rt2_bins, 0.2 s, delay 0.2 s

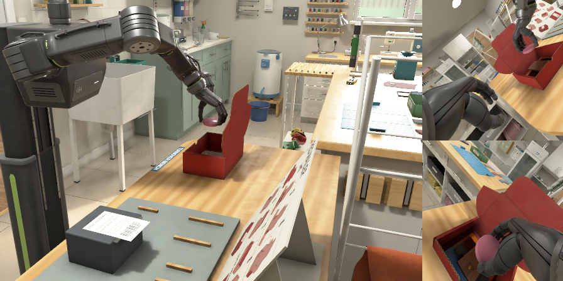R 502 105 152, -5 7 -100, 99 10 -5, 52, tips 13 6 105, 18 70 105, 3 71 105, -10 65 102, -23 66 91. L 427 368 178, 26 -15 -95, -86 41 -30, 28, tips 12 -19 104, 20 -60 105, 5 -60 105, -8 -33 56, -18 -32 50. Base. Camera 707 -1128 535, -15 93 -34, 99 17 2

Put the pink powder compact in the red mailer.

0 128 128 127 127 128 128 138 128 128 128 128 128 128 128 128 128 128 128 128 128 128 128 128 128 128 128 128 128 168 128 128 128 128 128 128 128 128 128 128 128 128 128 128 128 128 128 128
